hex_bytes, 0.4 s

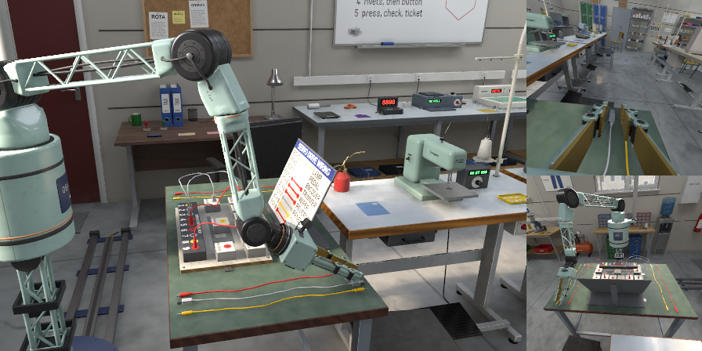R 260 705 1132, 85 50 15, 17 0 -99, 31. Base. Camera 1556, 0 34 94, 100 0 0

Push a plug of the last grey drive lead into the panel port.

7687DD854800800800DD0800800800
